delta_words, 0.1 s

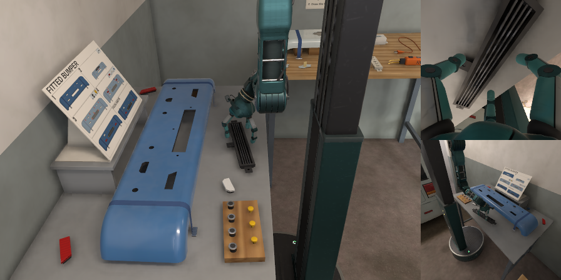R 82 803 1222, 0 100 0, 100 0 10, 103, tips 0 -60 152, 52 30 153, -52 30 153. Base. Camera 845, -3 56 83, 100 6 0

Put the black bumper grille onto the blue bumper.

R down 1 near 3t500500500i500500499m500500499 B500500500
